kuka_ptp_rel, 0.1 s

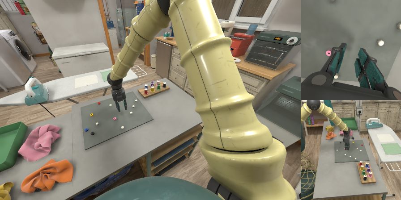R joints 136 4 24 103 -32 -39 43, 727 -47 81, 1 -1 -100, -5 -100 1, 33. Torso joints 569. Base. Camera 129 -31 626, 71 -28 -65, -37 -93 0

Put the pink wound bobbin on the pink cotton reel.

PTP_REL {A1 0.07, A2 -1.69, A3 0.66, A4 0.39, A5 0.66, A6 0.74, A7 1.26}
